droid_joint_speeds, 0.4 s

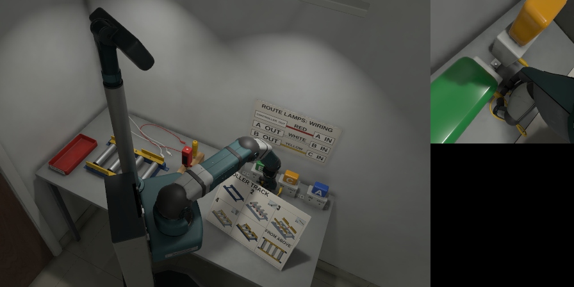R joints -26 82 63 32 69, 577 289 34, -40 43 -81, 61 -54 -59, 1, tips 18 34 107, 19 56 108, 7 45 63. Torso joints 824. Base. Camera -61 -598 1473, 26 63 -73, 95 -30 7

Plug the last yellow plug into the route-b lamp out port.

[-0.01, 0.03, -0.07, 0.04, 0.01, 1.00, 0.003, 0.005, -0.002, 0.002, -0.005, -0.004, 0.000, 0.000, 0.000, 0.000, 0.000, 0.000, 0.000]
